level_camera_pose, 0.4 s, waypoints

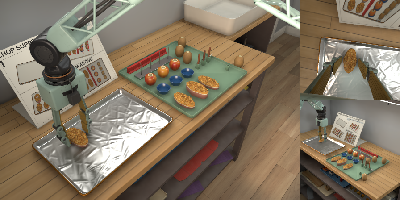R -266 692 639, 0 100 0, 66 0 75, 72. Camera 728, -1 65 76, 100 1 0
R433673410500600500566500575072

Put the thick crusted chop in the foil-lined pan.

R436667411
